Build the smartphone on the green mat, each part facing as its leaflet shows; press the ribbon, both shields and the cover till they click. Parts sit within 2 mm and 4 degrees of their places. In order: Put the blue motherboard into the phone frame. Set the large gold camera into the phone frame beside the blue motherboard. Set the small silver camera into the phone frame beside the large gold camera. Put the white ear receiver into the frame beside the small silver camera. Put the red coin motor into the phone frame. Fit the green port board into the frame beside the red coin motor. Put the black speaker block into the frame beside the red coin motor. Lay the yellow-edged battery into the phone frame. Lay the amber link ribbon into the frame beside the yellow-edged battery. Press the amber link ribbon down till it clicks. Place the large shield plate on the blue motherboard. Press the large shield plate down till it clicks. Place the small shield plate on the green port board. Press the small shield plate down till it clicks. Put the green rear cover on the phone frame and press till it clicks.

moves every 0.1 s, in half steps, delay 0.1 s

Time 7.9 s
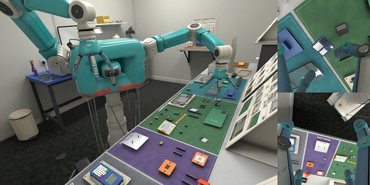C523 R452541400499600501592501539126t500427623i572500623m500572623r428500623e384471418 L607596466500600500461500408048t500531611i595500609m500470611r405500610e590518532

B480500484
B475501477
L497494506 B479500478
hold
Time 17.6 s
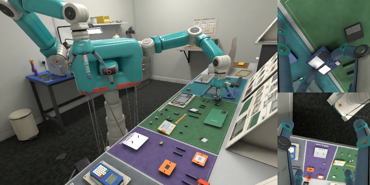C523 R443541409499600501594501534126t500427623i572500623m500572623r428500623e376471431 L607609468500600501462501407039t500526611i586500617m500474611r413500616e589524530

L474482512500504500500
L449480523500508500500
L426476531500512500500
L414478535498514501500
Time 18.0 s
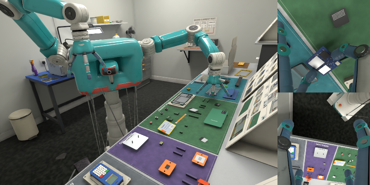C523 R443541409499600501594501534126t500427623i572500623m500572623r428500623e376471431 L599604471500600501458501409039t500526611i586500617m500474611r413500616e588521535

L413486536498514501500
L413496538500514500500
L413504538500514500500
L413512536500514500500
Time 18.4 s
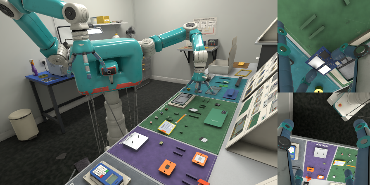C523 R443541409499600501594501534126t500427623i572500623m500572623r428500623e376471431 L580602479501600500448500414039t500526611i586500617m500474611r413500616e586517543

L418518533501514502500
L441516525501510502500
L463510515500506500500
L481504508
